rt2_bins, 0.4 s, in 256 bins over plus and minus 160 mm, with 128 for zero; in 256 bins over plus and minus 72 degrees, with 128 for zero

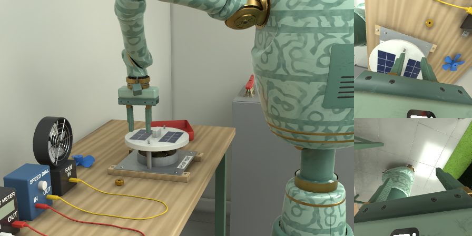R 372 -293 -9, 0 0 -100, 0 -100 0, 110. L 145 506 148, 0 0 -100, 43 90 0, 40. Base. Camera -1179 735 545, 93 -24 -27, -25 -97 -1

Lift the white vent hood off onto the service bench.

0 128 128 128 128 128 128 0 164 86 121 129 128 122 162 128 128 128
